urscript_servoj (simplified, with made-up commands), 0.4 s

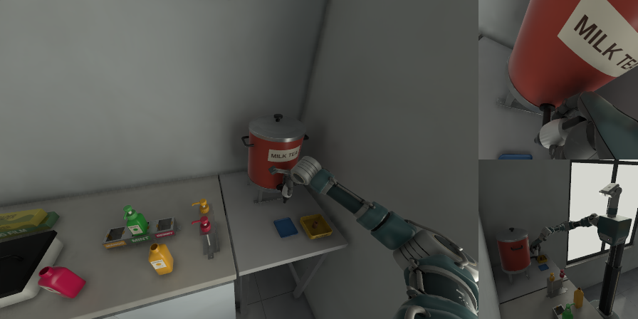R joints 33 61 -32 100 39 -74 50, 570 -373 194, 0 1 -100, 92 -40 0, 32, tips 8 23 124, 24 69 125, 6 72 125, -10 40 62, -21 39 56. Torso joints 847. Base. Camera 138 -29 725, 78 -22 -58, -28 -96 0
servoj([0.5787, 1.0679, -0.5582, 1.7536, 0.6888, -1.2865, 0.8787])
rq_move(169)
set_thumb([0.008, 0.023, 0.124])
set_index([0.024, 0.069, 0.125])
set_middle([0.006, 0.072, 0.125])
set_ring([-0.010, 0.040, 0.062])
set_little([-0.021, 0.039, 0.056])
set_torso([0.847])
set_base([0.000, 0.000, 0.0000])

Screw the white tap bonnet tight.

servoj([0.6029, 1.0076, -0.5656, 1.7572, 0.5590, -1.4570, 1.0919])
rq_move(214)
set_thumb([0.023, 0.065, 0.105])
set_index([0.021, 0.049, 0.119])
set_middle([0.005, 0.049, 0.116])
set_ring([-0.010, 0.040, 0.058])
set_little([-0.021, 0.039, 0.053])
